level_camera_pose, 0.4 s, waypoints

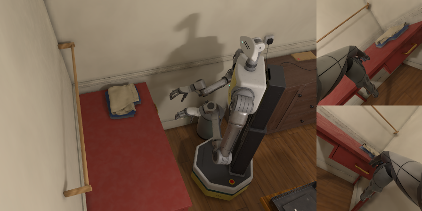R 164 1525 1465, -49 87 -10, -85 -50 -17, 99, tips 9 -7 134, 25 109 136, 7 108 136, -12 109 131. L 195 1428 1180, -42 91 1, 91 42 -2, 104, tips 9 10 133, 25 -107 136, 6 -113 135, -11 -113 131. Base. Camera 2328, 0 74 68, 100 0 0
R541881616451587490415450483099t500500500i500500500m500500500r500500500 L549857545458591501591542498104t500500500i500500500m500500500r500500500 B500500500

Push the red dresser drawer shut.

done
